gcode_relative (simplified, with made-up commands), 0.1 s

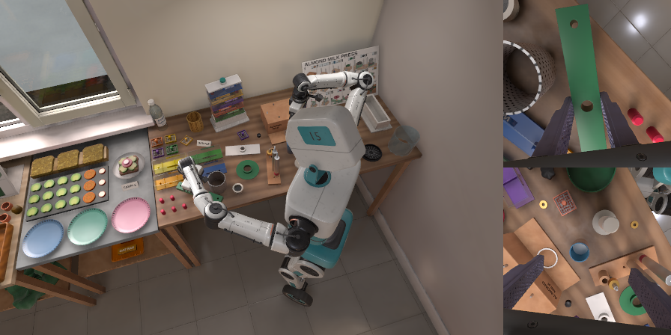R 282 -339 262, 0 0 -100, 0 100 0, 128. L 606 125 62, -1 0 -100, -9 100 0, 39. Base. Camera -25 606 1391, 29 -46 -84, -89 -46 -5

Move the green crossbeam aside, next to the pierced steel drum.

T2 G91 G1 X0.5 Y0.4 Z-9.4 A0.0 B0.0 C0.0 S30.6
